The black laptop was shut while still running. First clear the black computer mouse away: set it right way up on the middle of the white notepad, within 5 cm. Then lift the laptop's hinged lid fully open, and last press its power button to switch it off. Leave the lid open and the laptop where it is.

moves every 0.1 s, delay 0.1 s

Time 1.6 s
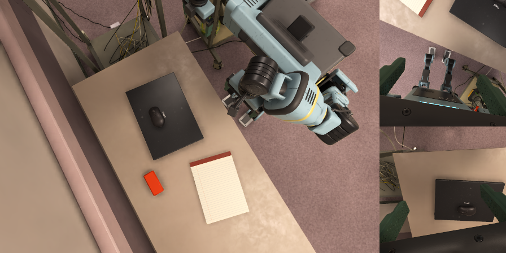C580 R507698382500600500564500424110e519666454 L541685303500600500435500576110e606667280

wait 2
R499500501499501500500
R497500502498502499500
R495499503498503498500
R493499504497505498500e501503506
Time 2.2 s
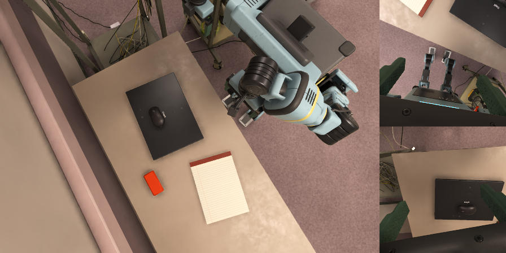C580 R505698383502600497562497421110e519667455 L541685303500600500435500576110e606667280

R492499505495506497500e503504510
R490499507494507497500e501507512
R487500508493509496500e500509513
R485500509492510495500e500511514
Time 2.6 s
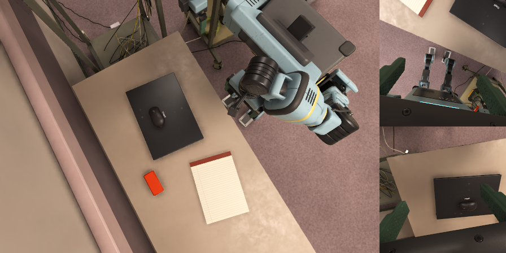C580 R502698385506599489553488416110e519670460 L541685303500600500435500576110e606667280

R484500510492510494500e500512515
R483501511491511494500e499514516
R481502512490513493500e499516518
R479504513489513492500e499518518
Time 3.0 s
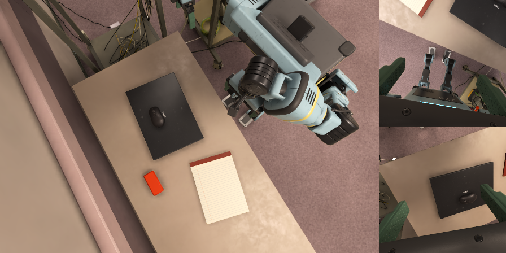C580 R493699391513595472534469411110e519676467 L541685303500600500435500576110e606667280

R478506513489513491500e498520518
R476507514488514490500e497523518
R475509514488514489500e496525517
R474512513488514488500e495527516
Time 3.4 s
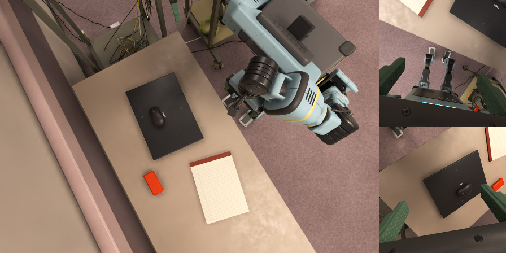C580 R484702396519587455513452413110e518686475 L541685303500600500435500576110e606667280

R474515512488514487500e494528514
R473517510487514486500e494530513
R473520508488513486500e493531511
R473523506488513485500e491531508
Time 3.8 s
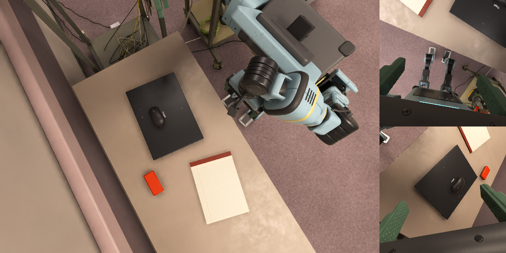C580 R472711400525570433481436426110e515699480 L541685303500600500435500576110e606667280

R473526502489512484500e489533505
R474529498490511483500e487535502
R475530494490510483500e487532499
R476532490491509482500e485531495
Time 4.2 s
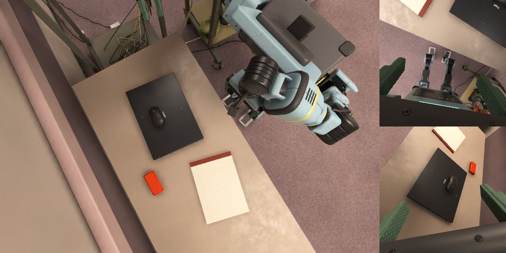C580 R462721398529554421456434439110e510713481 L541685303500600500435500576110e606667280

R478535486493509482500e486531494
R480535481494508483500e484529491
R483536476495506483500
R485536472496505483500
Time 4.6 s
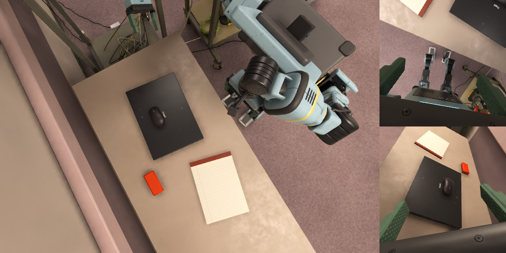C580 R454736390532538413434443451110e503726477 L541685303500600500435500576110e606667280

R487536468498504483500e482524481
R490535465499503484500e482518479
R493532463500503486500e482515477
R496532461502502487500e484515476
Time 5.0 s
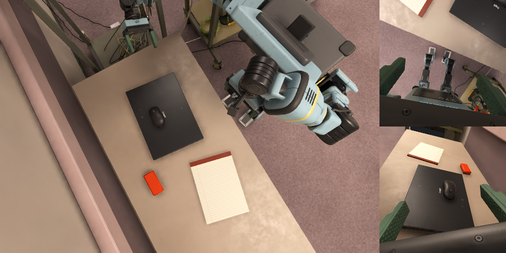C580 R450752373536528411419462455110e495735468 L541685303500600500435500576110e606667280

R498531461504502488500e484511475
R499529461505501489500e484506473
R501527462505501490500e485505473
R502525463506501491500e487504473
